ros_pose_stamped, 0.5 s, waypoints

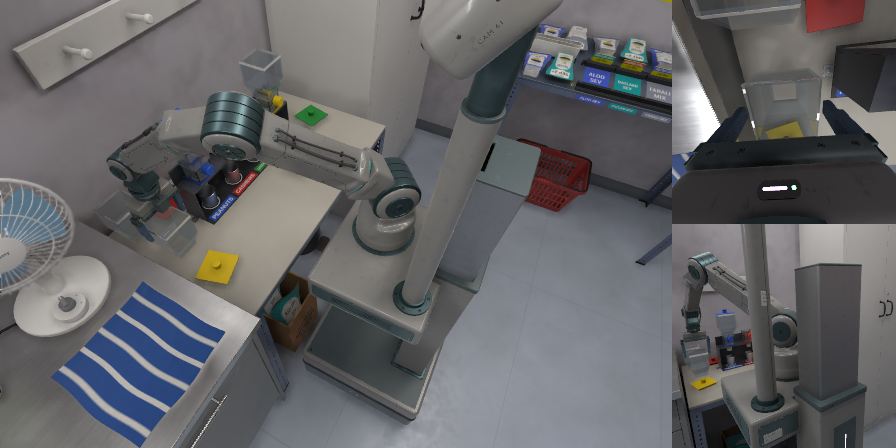R 602 242 124, 0 0 -100, -1 -100 0, 110. Base. Camera -95 572 940, 27 -53 -80, -89 -46 0
pose: {position: {x: 0.6018, y: 0.2420, z: 0.1244}, orientation: {x: 1.000, y: -0.006, z: 0.001, w: 0.001}}
gripper: {position: 0.1100}
base: {forward: 0.0000, left: 0.0000, turn_left: 0.000}

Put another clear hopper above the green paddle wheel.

pose: {position: {x: 0.6024, y: 0.2416, z: 0.1245}, orientation: {x: 1.000, y: -0.006, z: 0.002, w: 0.000}}
gripper: {position: 0.0857}
